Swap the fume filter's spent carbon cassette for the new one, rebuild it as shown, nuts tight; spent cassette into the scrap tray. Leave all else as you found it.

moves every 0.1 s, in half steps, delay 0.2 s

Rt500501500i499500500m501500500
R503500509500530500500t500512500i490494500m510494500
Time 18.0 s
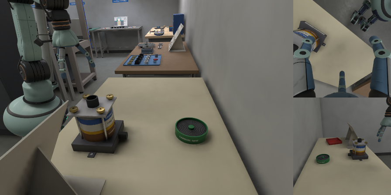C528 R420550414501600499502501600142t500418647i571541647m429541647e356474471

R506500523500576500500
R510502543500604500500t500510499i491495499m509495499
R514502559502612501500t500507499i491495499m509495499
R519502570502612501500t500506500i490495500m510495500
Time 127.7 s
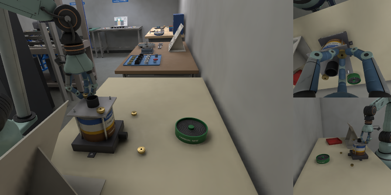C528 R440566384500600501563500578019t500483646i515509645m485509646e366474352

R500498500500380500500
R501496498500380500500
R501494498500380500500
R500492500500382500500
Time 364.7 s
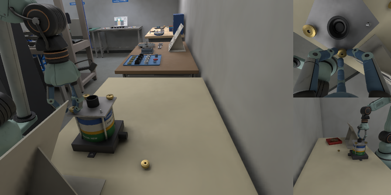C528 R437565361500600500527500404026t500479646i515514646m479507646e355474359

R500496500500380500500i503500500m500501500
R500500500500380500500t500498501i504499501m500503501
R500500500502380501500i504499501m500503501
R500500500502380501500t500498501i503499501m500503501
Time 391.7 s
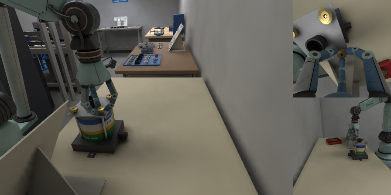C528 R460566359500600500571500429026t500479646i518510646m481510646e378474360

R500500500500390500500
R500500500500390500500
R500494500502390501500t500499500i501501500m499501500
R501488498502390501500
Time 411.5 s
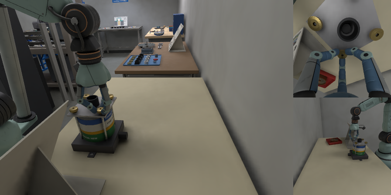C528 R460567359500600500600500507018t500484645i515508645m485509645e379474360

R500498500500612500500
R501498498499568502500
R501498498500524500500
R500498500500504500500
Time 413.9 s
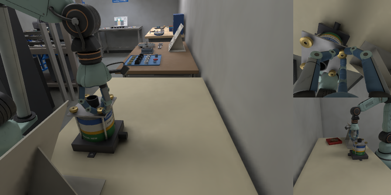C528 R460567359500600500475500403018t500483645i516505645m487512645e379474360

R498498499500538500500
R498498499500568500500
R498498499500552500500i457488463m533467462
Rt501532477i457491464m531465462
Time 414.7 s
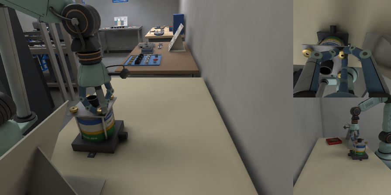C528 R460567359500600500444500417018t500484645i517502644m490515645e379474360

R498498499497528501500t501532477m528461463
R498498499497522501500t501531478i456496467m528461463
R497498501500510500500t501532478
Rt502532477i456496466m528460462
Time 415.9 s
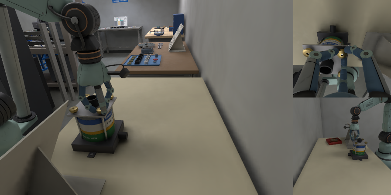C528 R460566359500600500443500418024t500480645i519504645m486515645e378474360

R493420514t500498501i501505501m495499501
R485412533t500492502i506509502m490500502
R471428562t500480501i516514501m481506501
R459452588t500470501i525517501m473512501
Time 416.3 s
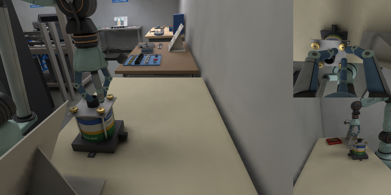C528 R459552361500600500443500418028t500478645i520507645m483515646e373474359

R452476603t500464500i531520500m468517500
R451490609t500462500i534520500m466519500
R448496612t500470499i528517499m472516499
R447496614i517510499
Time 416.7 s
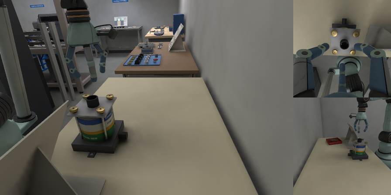C528 R450542380501600499443500418097t500442647i548528647m452528648e368474353

R448496612502500501500t500493499
R451498609502498501500
R457500596502492501500
R466500574502486501500
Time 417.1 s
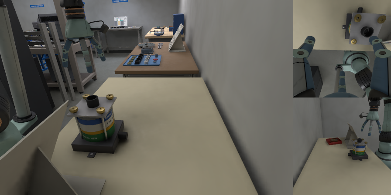C528 R439541404501600499443500418142t500418646i571541646m429541647e374474349

R481500540503488502500
R493502514
hold
hold
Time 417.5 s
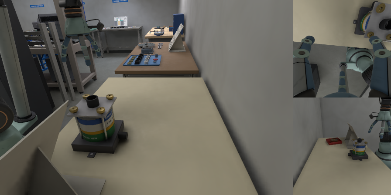C528 R434541416501600499450500414142t500417646i571541646m429541647e378474351

R500500500
hold
hold
hold
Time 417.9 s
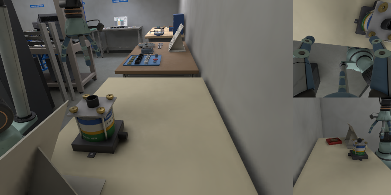C528 R433541417500600500450500413142t500417646i571541646m429541647e377474351

hold
hold
hold
hold
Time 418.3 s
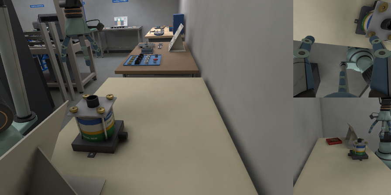C528 R433541417500600500450500413142t500417646i571541646m429541647e377474351

done
